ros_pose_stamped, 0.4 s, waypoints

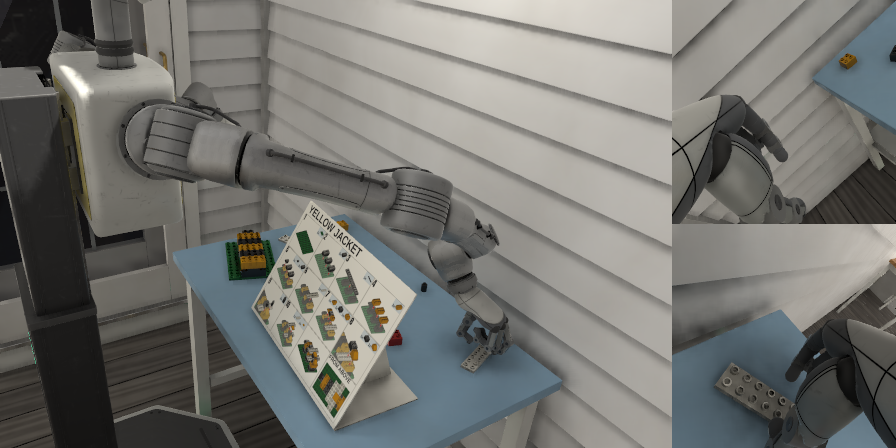R 669 -430 765, 0 0 -100, 34 -94 0, 26, tips 15 21 122, 17 80 123, 6 47 80, -11 44 72. L 472 470 903, 0 0 -100, -98 17 0, 26, tips 14 -21 134, 17 -80 135, 7 -47 80, -11 -44 71. Base. Camera -170 -1097 1572, 49 74 -46, 85 -52 6
right_pose: {position: {x: 0.6691, y: -0.4296, z: 0.7650}, orientation: {x: -0.985, y: -0.174, z: 0.000, w: 0.002}}
right_gripper: {position: 0.0264}
right_thumb: {thumb_x: 0.0149, thumb_y: 0.0213, thumb_z: 0.1220}
right_index: {index_x: 0.0169, index_y: 0.0803, index_z: 0.1231}
right_middle: {middle_x: 0.0062, middle_y: 0.0474, middle_z: 0.0802}
right_ring: {ring_x: -0.0108, ring_y: 0.0435, ring_z: 0.0719}
left_pose: {position: {x: 0.4724, y: 0.4702, z: 0.9031}, orientation: {x: -0.643, y: 0.766, z: 0.002, w: 0.001}}
left_gripper: {position: 0.0265}
left_thumb: {thumb_x: 0.0137, thumb_y: -0.0209, thumb_z: 0.1344}
left_index: {index_x: 0.0166, index_y: -0.0802, index_z: 0.1354}
left_middle: {middle_x: 0.0067, middle_y: -0.0469, middle_z: 0.0800}
left_ring: {ring_x: -0.0107, ring_y: -0.0436, ring_z: 0.0711}
base: {forward: 0.0000, left: 0.0000, turn_left: 0.000}

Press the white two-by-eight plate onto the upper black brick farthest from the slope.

right_pose: {position: {x: 0.6688, y: -0.4299, z: 0.7441}, orientation: {x: -0.985, y: -0.174, z: -0.001, w: 0.002}}
right_gripper: {position: 0.0263}
right_thumb: {thumb_x: 0.0145, thumb_y: 0.0217, thumb_z: 0.1225}
right_index: {index_x: 0.0161, index_y: 0.0800, index_z: 0.1229}
right_middle: {middle_x: 0.0061, middle_y: 0.0474, middle_z: 0.0806}
right_ring: {ring_x: -0.0108, ring_y: 0.0436, ring_z: 0.0719}
left_pose: {position: {x: 0.4725, y: 0.4701, z: 0.9030}, orientation: {x: -0.643, y: 0.766, z: 0.002, w: 0.000}}
left_gripper: {position: 0.0267}
left_thumb: {thumb_x: 0.0142, thumb_y: -0.0205, thumb_z: 0.1335}
left_index: {index_x: 0.0166, index_y: -0.0801, index_z: 0.1354}
left_middle: {middle_x: 0.0066, middle_y: -0.0473, middle_z: 0.0794}
left_ring: {ring_x: -0.0107, ring_y: -0.0432, ring_z: 0.0705}
base: {forward: -0.0002, left: 0.0002, turn_left: 0.000}
